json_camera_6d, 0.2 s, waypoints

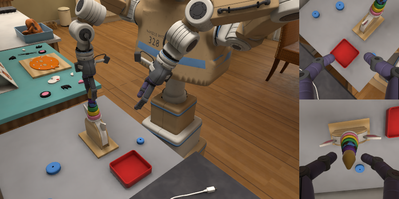R -222 -22 863, -2 83 55, 50 49 -72, 41, tips 0 -29 146, 0 28 146. L -33 1 719, -51 69 51, 8 -55 83, 50, tips 0 34 146, 0 -33 147. Base. Camera 704, 1 -84 -55
{"right": {"position": [-0.222, -0.022, 0.863], "rotation": [0.866, -0.265, 0.424, 0.500, 0.486, -0.717], "gripper": 0.041, "thumb": [0.000, -0.029, 0.146], "index": [0.000, 0.028, 0.146]}, "left": {"position": [-0.033, 0.001, 0.719], "rotation": [-0.857, -0.465, -0.224, 0.082, -0.551, 0.831], "gripper": 0.050, "thumb": [0.000, 0.034, 0.146], "index": [0.000, -0.033, 0.147]}, "base": [0.000, 0.000, 0.000]}

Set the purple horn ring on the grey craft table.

{"right": {"position": [-0.222, -0.022, 0.863], "rotation": [0.865, -0.264, 0.426, 0.501, 0.483, -0.718], "gripper": 0.041, "thumb": [0.000, -0.030, 0.146], "index": [0.000, 0.029, 0.146]}, "left": {"position": [-0.033, 0.001, 0.719], "rotation": [-0.857, -0.465, -0.224, 0.082, -0.551, 0.831], "gripper": 0.050, "thumb": [0.000, 0.033, 0.146], "index": [0.000, -0.032, 0.147]}, "base": [0.000, 0.000, 0.000]}
